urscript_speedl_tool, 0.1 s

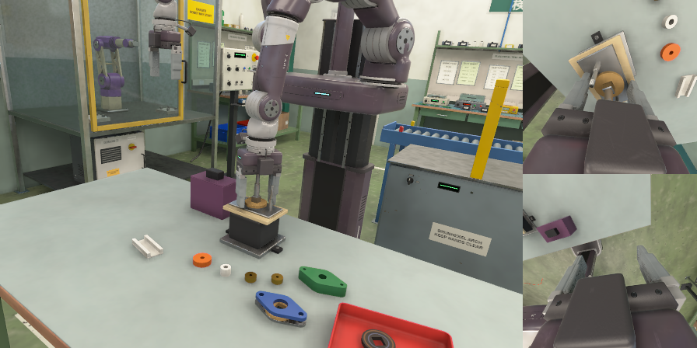R -291 69 1116, -1 100 1, -77 -1 63, 94. L 12 324 778, 0 100 0, -93 0 -37, 69. Base. Camera 438, 2 31 95, 100 -7 0

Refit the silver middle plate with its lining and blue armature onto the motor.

speedl(in_tool([0.000, 0.000, 0.000, 0.00, 0.00, 0.00]), a=5) # right
rq_move(0) # right
speedl(in_tool([-0.001, -0.002, -0.052, 0.00, 0.00, 0.00]), a=5) # left
rq_move(67) # left
set_base([0.000, 0.000, 0.00])
